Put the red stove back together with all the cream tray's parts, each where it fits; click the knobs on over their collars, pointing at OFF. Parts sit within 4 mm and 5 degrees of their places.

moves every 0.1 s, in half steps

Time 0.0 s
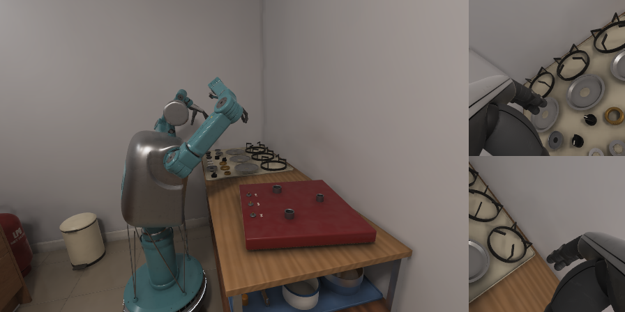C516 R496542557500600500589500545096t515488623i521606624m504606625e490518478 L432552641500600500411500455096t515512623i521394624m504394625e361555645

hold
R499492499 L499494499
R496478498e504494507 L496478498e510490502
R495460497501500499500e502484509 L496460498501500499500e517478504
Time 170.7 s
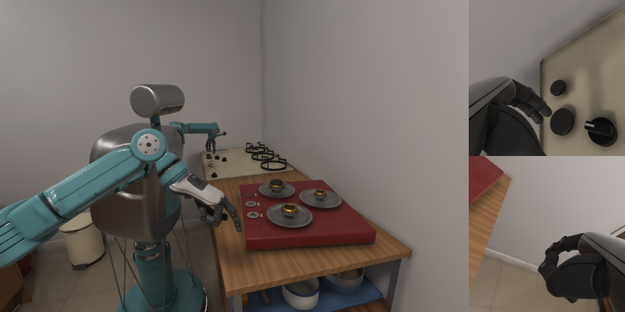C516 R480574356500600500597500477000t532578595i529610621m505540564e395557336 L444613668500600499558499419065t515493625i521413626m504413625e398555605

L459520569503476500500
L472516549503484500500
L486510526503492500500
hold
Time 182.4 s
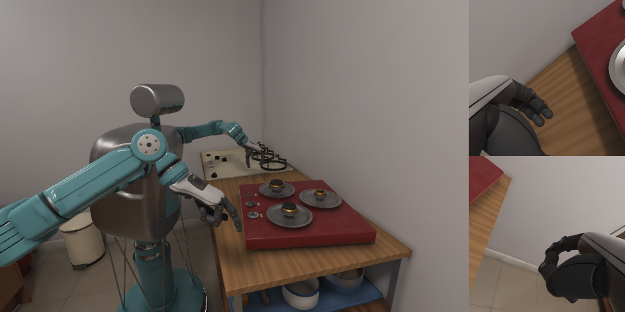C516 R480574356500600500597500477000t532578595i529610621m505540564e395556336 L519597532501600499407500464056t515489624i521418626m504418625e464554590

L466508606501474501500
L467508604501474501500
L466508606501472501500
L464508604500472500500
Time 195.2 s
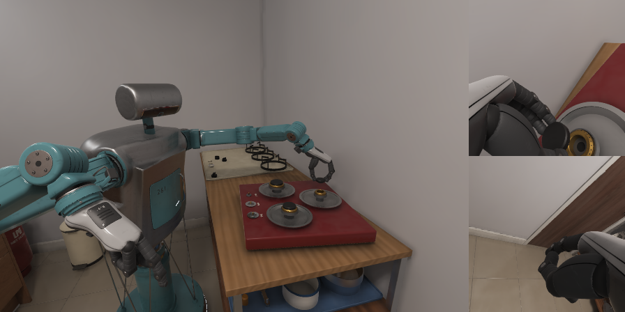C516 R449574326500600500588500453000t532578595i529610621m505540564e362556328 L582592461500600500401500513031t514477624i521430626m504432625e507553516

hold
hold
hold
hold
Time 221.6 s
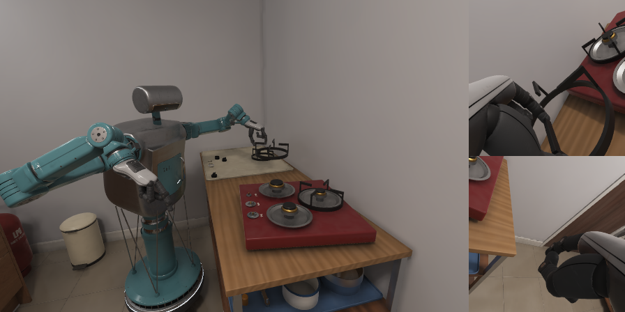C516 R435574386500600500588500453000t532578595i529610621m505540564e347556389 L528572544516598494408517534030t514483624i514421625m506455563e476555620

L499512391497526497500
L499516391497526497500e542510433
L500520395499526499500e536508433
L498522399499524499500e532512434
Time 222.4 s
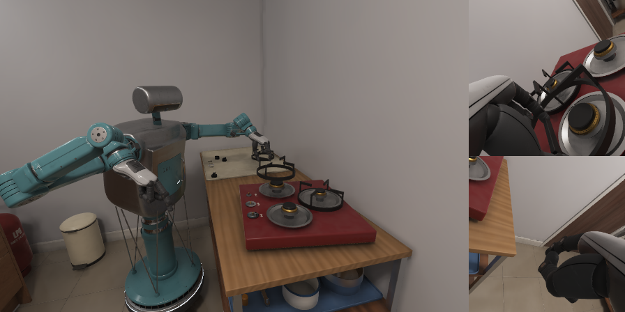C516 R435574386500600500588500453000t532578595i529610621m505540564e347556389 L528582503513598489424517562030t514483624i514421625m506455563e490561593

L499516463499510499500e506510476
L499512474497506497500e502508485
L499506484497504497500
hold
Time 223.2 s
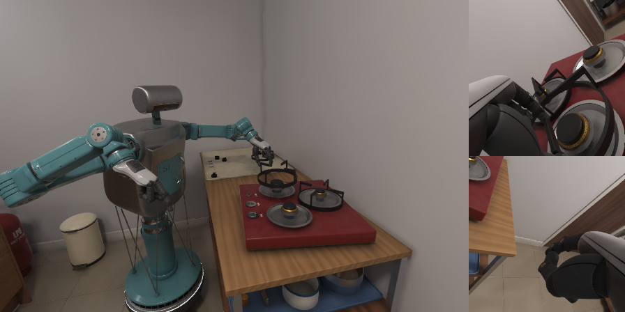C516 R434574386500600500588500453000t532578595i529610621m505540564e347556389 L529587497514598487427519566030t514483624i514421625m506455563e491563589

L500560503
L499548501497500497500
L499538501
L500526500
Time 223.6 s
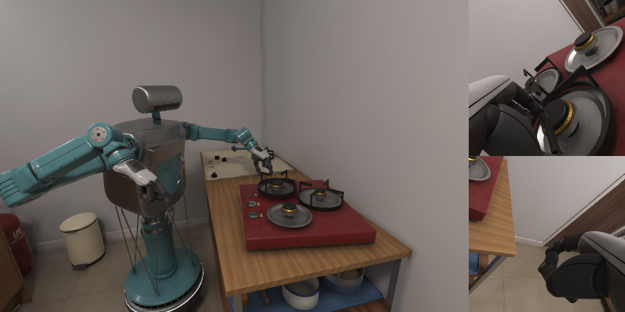C516 R435574386500600500588500453000t532578595i529610621m505540564e347556389 L529599497514598487427520566030t514483624i514421625m506455563e489570590

L500514500
hold
hold
hold
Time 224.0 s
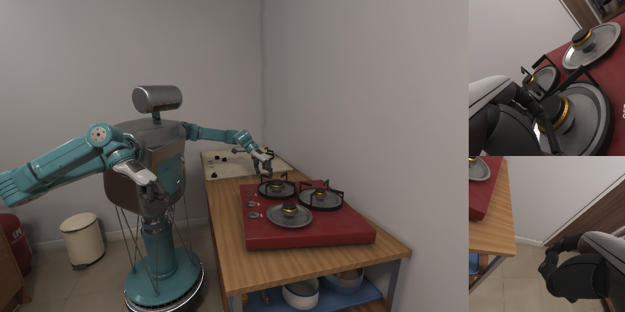C516 R435574386500600500588500453000t532578595i529610621m505540564e347556389 L529601497514598487427519566030t514483624i514421625m506455563e489571590

L499502499500500500500t502475495i503525495
L499504499t500491499i501509499
L499502499t500501500i500499500
Lt500501500
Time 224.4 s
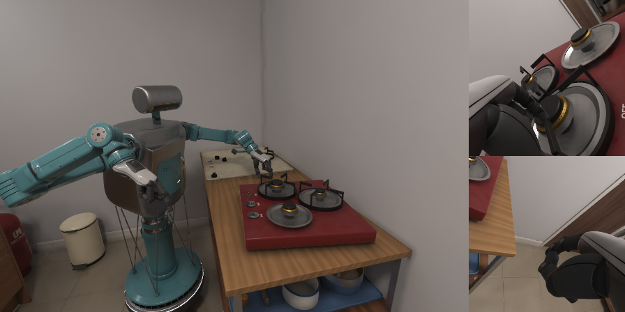C516 R434574386500600500588500453000t532578595i529610621m505540564e347556389 L529601497514598487427519566034t514486624i514419625m506455563e489571590

Lt500501500i500498500
L500496503t500501500i500498500
L501480513500496500500t500506500i500495500m500500502
L501464528500490500500t501506500i501495500m500501505
L502468560500480500500t501504500i501497500m500502507e493478544
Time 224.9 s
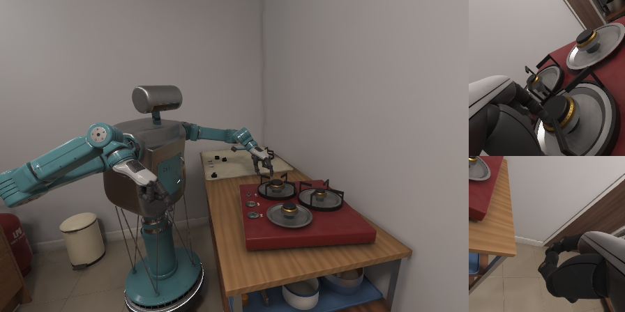C516 R434574386500600500588500453000t532578595i529610621m505540564e347556389 L529597500515598487425520563040t514490624i514414625m506456565e489569592

L505482590500472500500t501500500i501501500m500501507e482482564
L507494604500468500500i500503500m500500506e473490572
L506498605500468500500
L506502605501466501500
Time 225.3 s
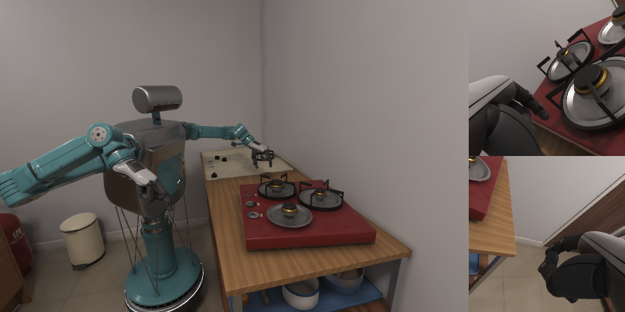C516 R434574386500600500588500453000t532578595i529610621m505540564e347556389 L530595520518598490413520545039t515491624i515416625m506457573e484567607

L507502604501466501500m500500501
L507502604501466501500
L506504605501466501500
L507504604500466500500
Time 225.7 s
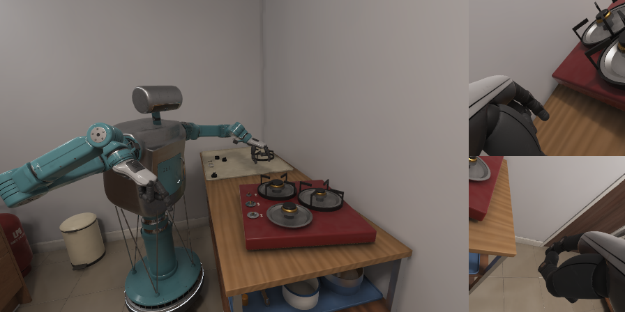C516 R434574386500600500588500453000t532578595i529610621m505540564e347556389 L531595543519598495404520522039t515490624i515416625m506457574e475565620

L507506604500466500500
L507506604501466501500e453476550
L507508604501468501500
L507506604500468500500
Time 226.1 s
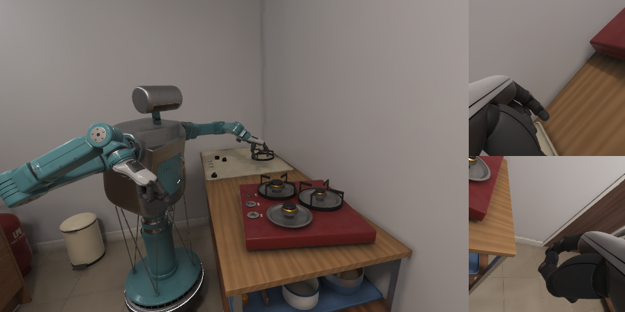C516 R434574386500600500588500453000t532578595i529610621m505540564e347556389 L532597566519598500402519498039t515490624i515416625m506457574e464561631

L508508605500466500500
L508508605500466500500
L507508604501466501500
L507508604501466501500
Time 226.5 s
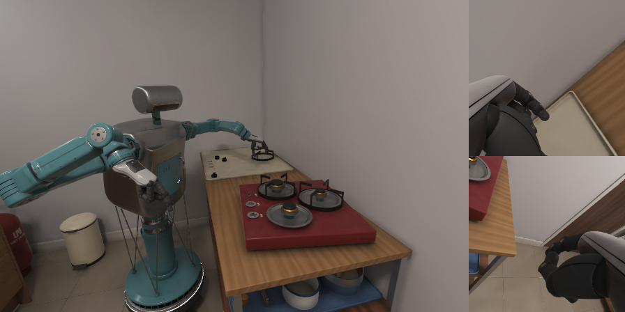C516 R434574386500600500588500453000t532578595i529610621m505540564e347556389 L533598589518598504406519473039t515490624i515416625m506457574e454557638

L507510604500466500500
L507510604501466499500
L507510604503466500500
L507510604501468501500
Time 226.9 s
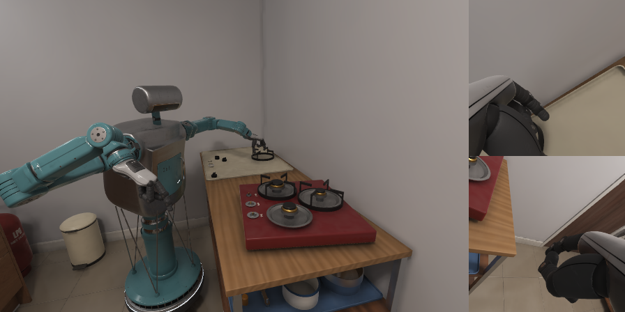C516 R434574386500600500588500453000t532578595i529610621m505540564e347556389 L535601612517598509415519450039t515490624i515416625m506457574e448554641

L507510604500468500500
L507512604500466500500
L507512604500466500500
L507512601500468500500
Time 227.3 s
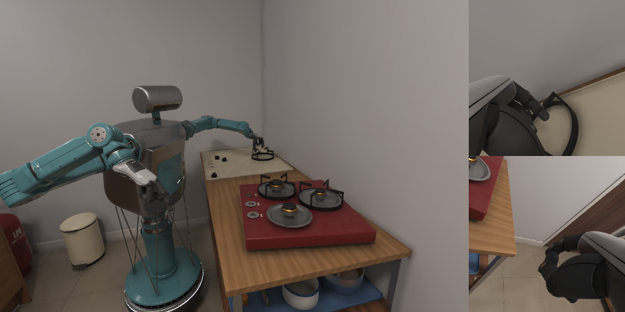C516 R434574386500600500588500453000t532578595i529610621m505540564e347556389 L536603634513598512430518431039t515490624i515416625m506457574e445552642

L506512597501470499500
L506510578501474499500
L504508555501482501500
L503504527501490501500
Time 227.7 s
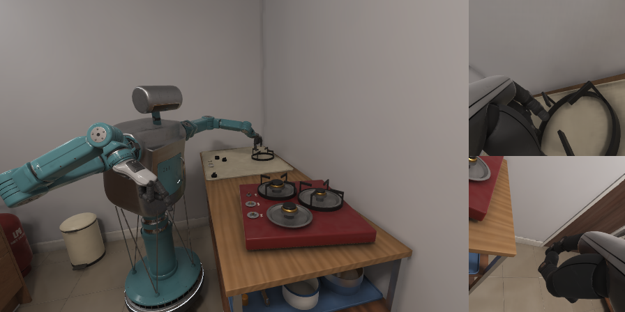C516 R434574386500600500588500453000t532578595i529610621m505540564e347556389 L537605651511598514444518419039t515490624i515416625m506457574e446553642

L500502508
L500500500501500499500
hold
L500504500
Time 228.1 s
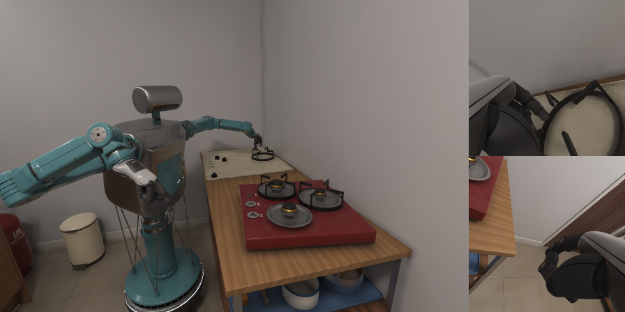C516 R434574386500600500588500453000t532578595i529610621m505540564e347556389 L537605652511598515445519418039t515490624i515416625m506457574e446553641

L500518500
L500530500500502500500
L501534499
L500530500
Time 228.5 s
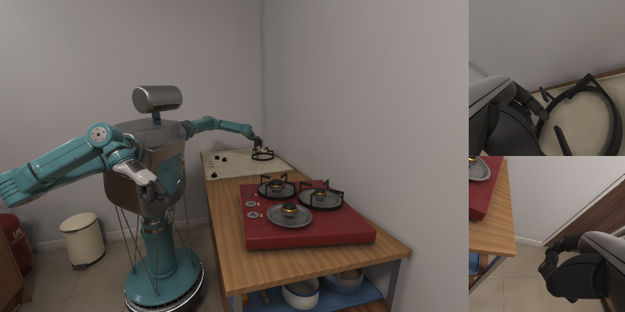C516 R434574386500600500588500453000t532578595i529610621m505540564e347556389 L537611653511598515445519419039t515490624i515416625m506457574e447554641

L500528500
L500524500
L500514500
hold
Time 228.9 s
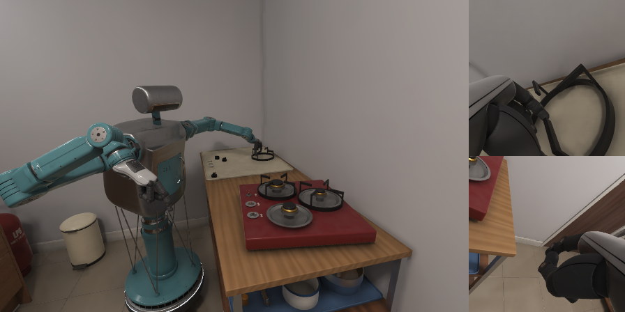C516 R434574386500600500588500453000t532578595i529610621m505540564e347556389 L537616652511598515445518419039t515490624i515416625m506457574e448555641

hold
Lt500498500i500503500
Lt500496500i500505500
Lt500496500i500505500
Lt500496500i501500500
Lt500496500i500499500
hold
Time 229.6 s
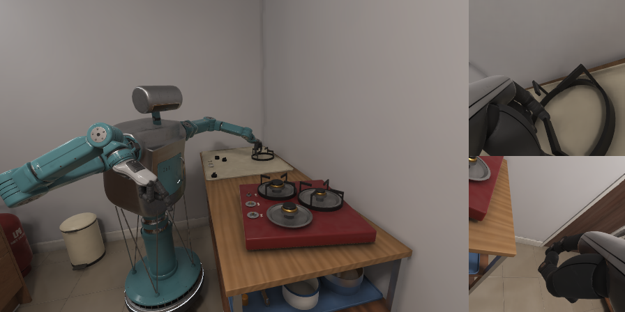C516 R434574386500600500588500453000t532578595i529610621m505540564e347556389 L537616652511598515445519419033t515486624i515418625m506457574e448555641

Lt501491499i501512499m500500499
Lt502478496i502525496m500500497
Lt503468492i504533492
Lm500500497
L500498500t503467491i504534491m500500497
L500484500m500500497
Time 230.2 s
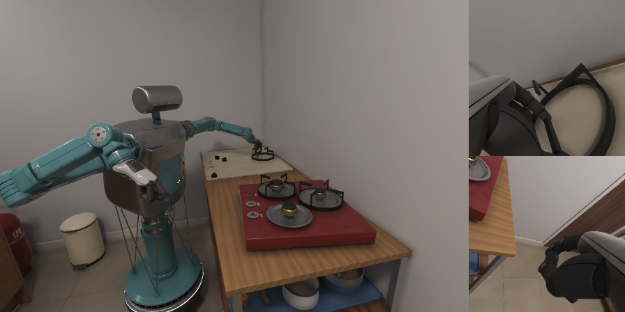C516 R434574386500600500588500453000t532578595i529610621m505540564e347556389 L537615653510598515445518419030t515484624i516421626m506456569e448555641

L501468499m500500497
L500450497
L496436490501502499500m500500497
L492430473503506497500
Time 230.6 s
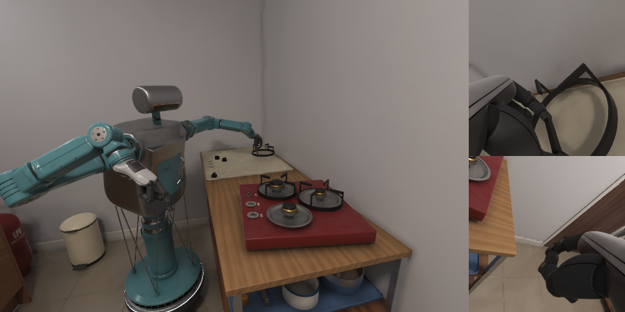C516 R435574386500600500588500453000t532578595i529610621m505540564e347556389 L536605651511598514444518419030t515484624i517421626m506456566e446553641

L486432451503512500500m500500497
L481434431503516500500
L478436418501520499500e490496507
L477442408501522499500t504467491m500499499
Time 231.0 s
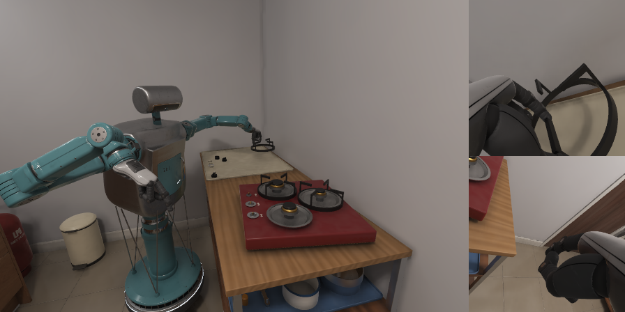C516 R435574386500600500588500453000t532578595i529610621m505540564e347556389 L532591636513598514434519427030t515484624i517421626m506456564e443551643

L478446404500524500500
L479452401500524500500
L477454400500524500500
L479458398501524499500
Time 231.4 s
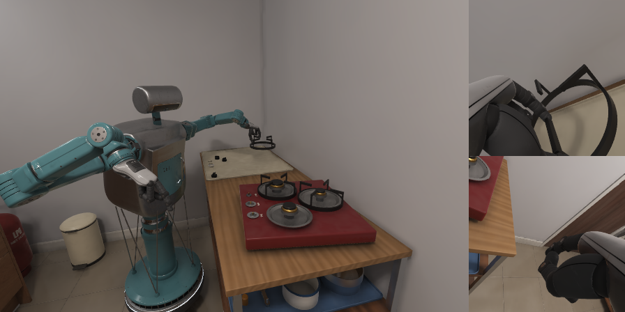C516 R435574386500600500588500453000t532578595i529610621m505540564e347556389 L528581615515598511422519440030t515484624i517421626m506455563e445551642

L482460396501524499500
L483462394500526500500
L483464394500526500500
L483466394500526500500e560508465
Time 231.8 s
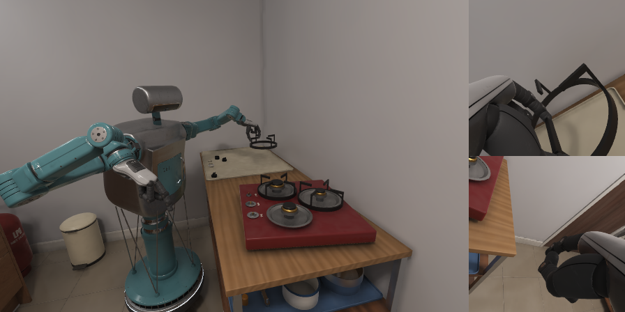C516 R435574386500600500588500453000t532578595i529610621m505540564e347556389 L524574592516598509412519456030t515484624i517421626m506455563e456554637

L485468393500524497500
L486470392500524497500
L489474392500526500500
L490474393500526500500t505467491e563492438
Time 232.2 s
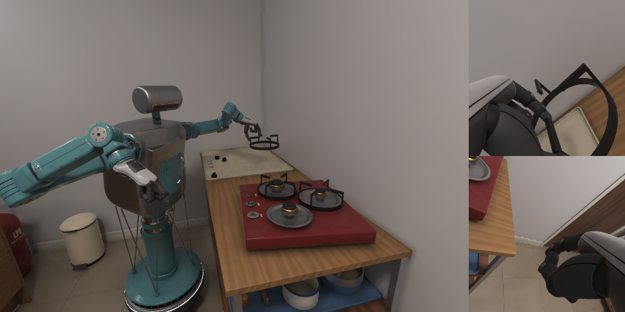C516 R435574386500600500588500453000t532578595i529610621m505540564e347556389 L522568569517598505405518473030t515484624i517421626m506455563e471555626

L490476393501526499500e553472442
L490478390500526497500e544458444
L493482391499526499500e537450443
L495484392499526499500e533454441
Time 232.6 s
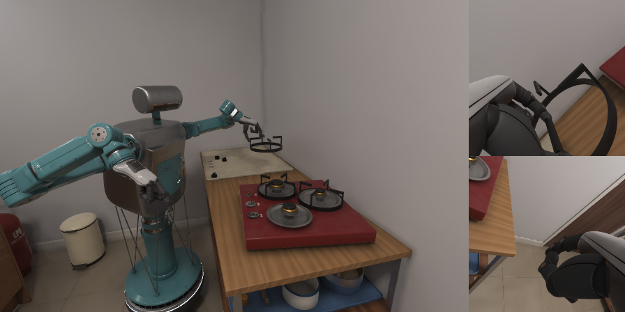C516 R435574386500600500588500453000t532578595i529610621m505540564e347556389 L521564545518598502402518491030t517484625i517421626m506455563e481547613

L496484391499526499500
L498488389499526499500
L499492391499528499500
L500494392500528497500
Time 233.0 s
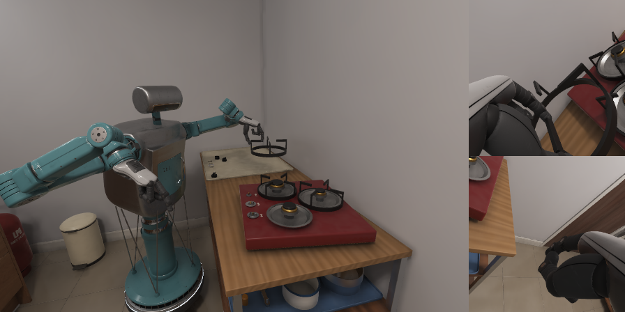C516 R435574386500600500588500453000t532578595i529610621m505540564e347556389 L521563521518598499402518511030t518484625i517421626m506455563e489543597

L502496391500526497500e520492426
L505500391499526499500e515496427
L507502391497526497500e511500428
L507508391497526497500e508506428
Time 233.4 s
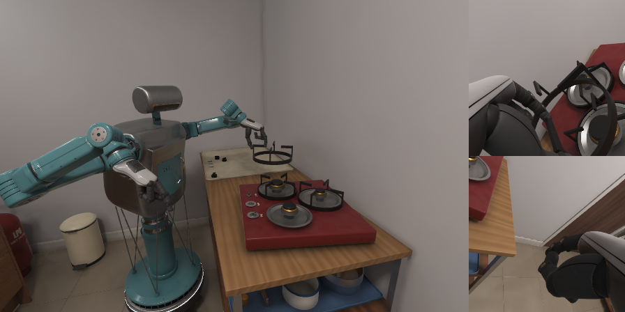C516 R435574386500600500588500453000t532578595i529610621m505540564e347556389 L522563498517598495406518530030t518484625i517421626m506455563e492542580

L507512391497526497500e504506427
L509518393497526497500e500508428
L513520394497526497500e495510429
L514526396497526497500e493516429
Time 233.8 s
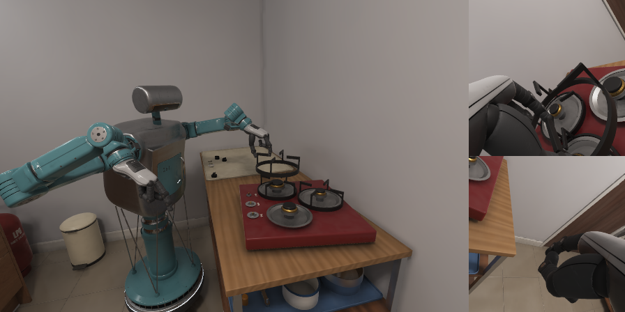C516 R434574386500600500588500453000t532578595i529610621m505540564e347556389 L524568474516598492414517547030t518484625i517421626m506455563e493544563

L514534399497524497500e490522429
L515538406497522497500e485524430
L516540413497522497500e482524435
L514540426497518497500e481522442
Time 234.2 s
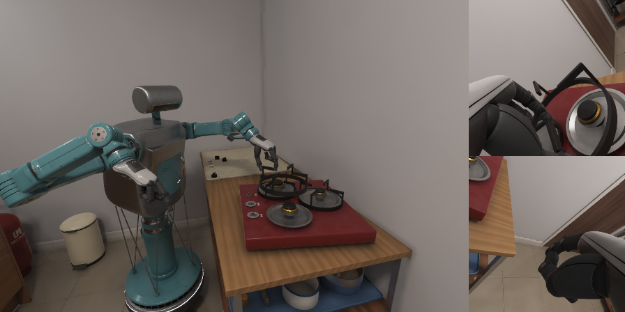C516 R434574386500600500588500453000t532578595i529610621m505540564e347556389 L527576454514598490423518561030t518484625i517421626m506455563e489548547

L512540438497514497500t501466491e482522449
L511534452497512497500e484518461
L508530464497510497500e487510471
L507522475499506499500e488502481
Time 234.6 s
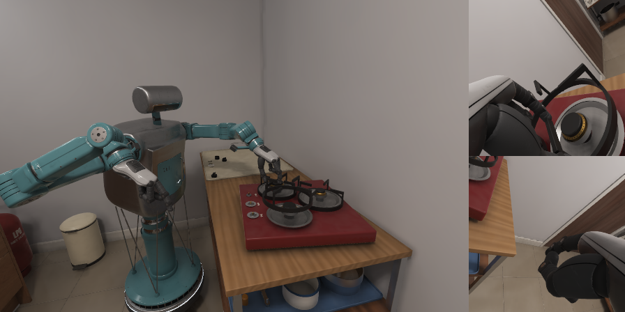C516 R435574386500600500588500453000t532578595i529610621m505540564e347556389 L529584444514598489428518567030t516484625i517421626m506455563e485551537

L507512483499504499500e491498490
L503504492e496498498
Le501500504
L500498500496500498500
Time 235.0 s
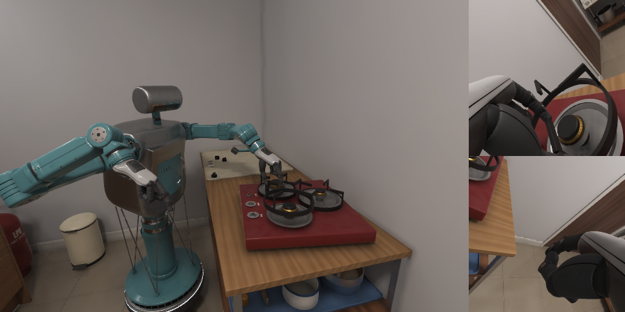C516 R435574386500600500588500453000t532578595i529610621m505540564e347556389 L530586443514598488429518568030t516484625i517421626m506455563e484551534

L500496500
hold
hold
hold
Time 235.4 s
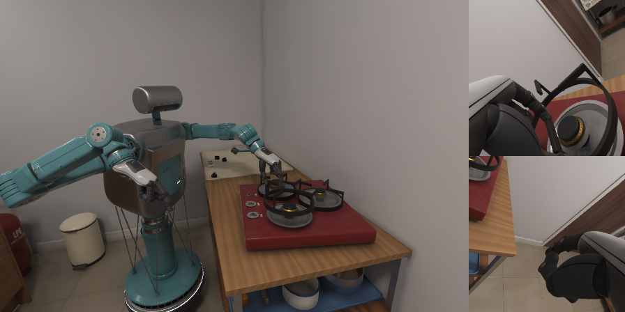C516 R435574386500600500588500453000t532578595i529610621m505540564e347556389 L530586443514598487429519568030t516484625i517421626m506455563e485551535

L504524502499496499500e501500501
L507548505499494499500t504467491e503508503
L507554505e504518502
L501548501
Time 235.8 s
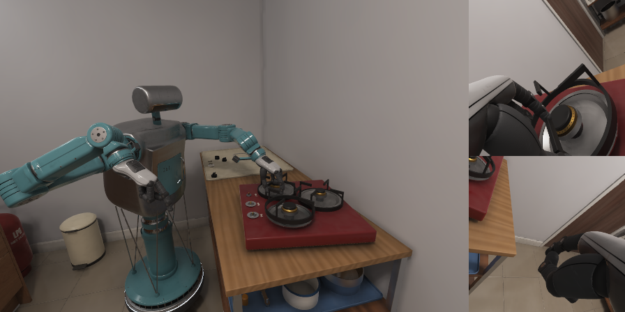C516 R435574386500600500588500453000t532578595i529610621m505540564e347556389 L531595443514598488427518566030t517484625i517421626m506455563e485553535

L500536500
L500526500
L500512500
hold
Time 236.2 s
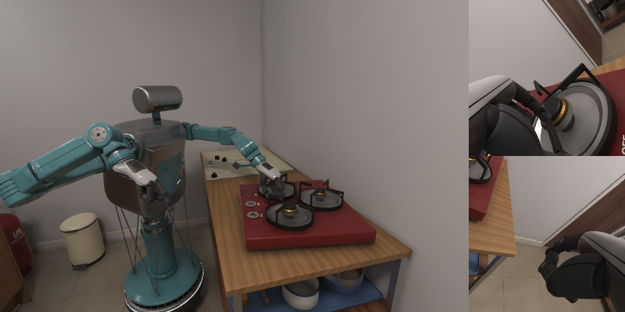C516 R435574386500600500588500453000t532578595i529610621m505540564e347556389 L531601443514598488427519566030t517484625i517421626m506455563e485557535

hold
hold
L499500499500500500500t501482497i500517497
L499502499t500499500i500501500
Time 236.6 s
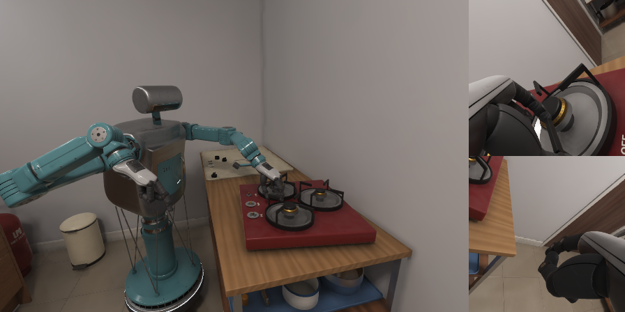C516 R435574386500600500588500453000t532578595i529610621m505540564e347556389 L531601443514598488427518566031t517484625i516421626m506455563e485557535

Lt500501500i500499500
Lt500501500i501498500
Lt500501500
L500496503t500502500i500498500
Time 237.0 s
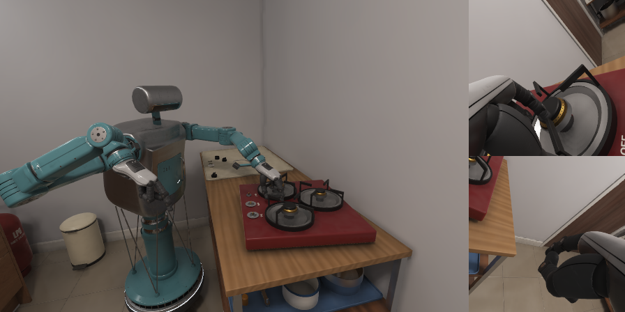C516 R434574386500600500588500453000t532578595i529610621m505540564e347556389 L531601443514598488427519566035t517487625i517419626m506455563e485557535

L495480512500498500500t499506500i499495500m500501504
L490462528t499504500m500500506
L478462560501496501500i499497500m500500506
L470476589503494503500t499500500i499501500m500500506e536476594
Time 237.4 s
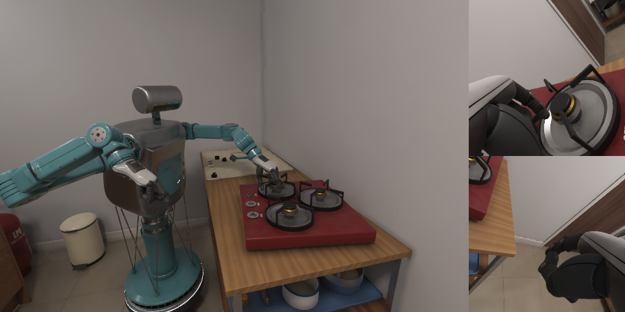C516 R434574386500600500588500453000t532578595i529610621m505540564e347556389 L527594452514598488425518564041t516491625i516414626m506456569e488554543

L467490604503492503500t499499500i499502500m500501505
L467494607503492503500
L467498607504492504500m500500502
L470500607504492504500e507492598
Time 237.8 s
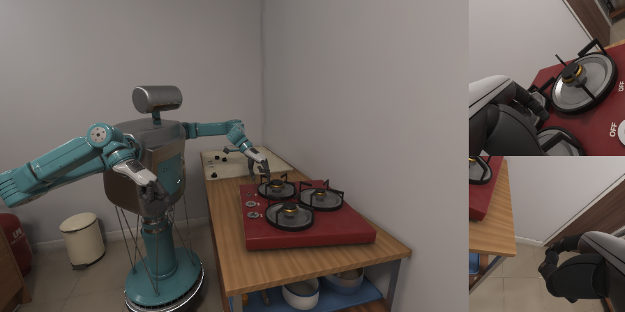C516 R434574386500600500588500453000t532578595i529610621m505540564e347556389 L520593475514599490422517560039t515490625i515416626m506457574e494552566

L471502609504492504500e500492599
L471502609504494504500e493496597
L473502608503494506500e486498598
L476504608503492506500e479500597
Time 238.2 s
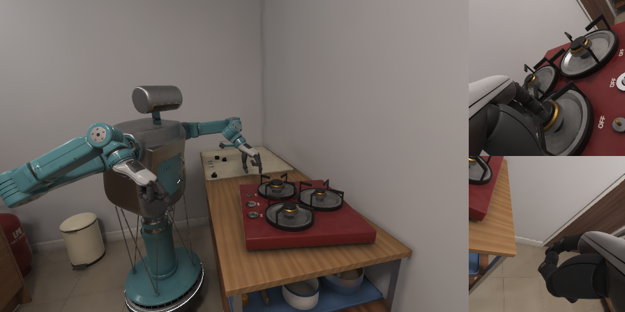C516 R434574386500600500588500453000t532578595i529610621m505540564e347556389 L514593498512599492418514556039t515490625i515416626m506456574e492551587

L477506609504492504500e472500598
L478508611503492503500e462502598
L480508609503492503500
L481508611504492504500
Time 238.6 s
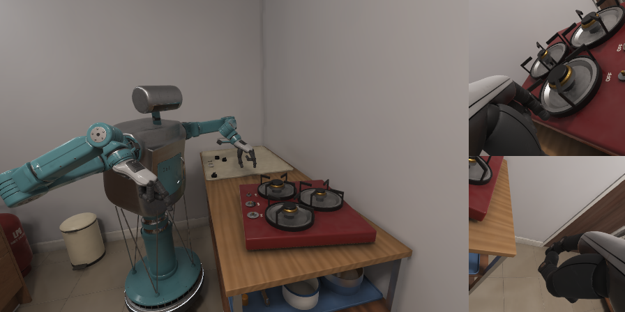C516 R434574386500600500588500453000t532578595i529610621m505540564e347556389 L509594522511599493415513551039t515490625i515416626m506456574e484551609

L484510611504492504500
L485510610504492504500
L485510610503492503500
L485510610501492504500
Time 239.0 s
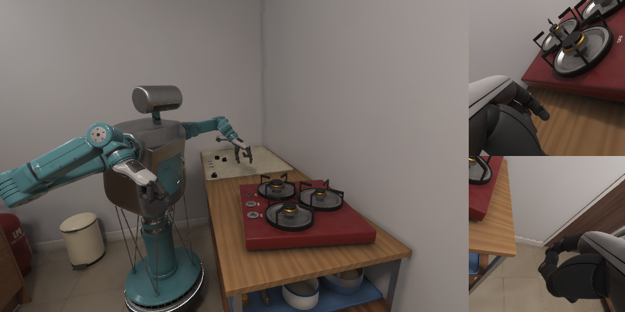C516 R434574386500600500588500453000t532578595i529610621m505540564e347556389 L506596545509599495412510546039t515490625i515416626m506456574e467553629

L488510610501494504500
L491510610503494503500
L494512610503492503500
L494514610501492504500e392506538
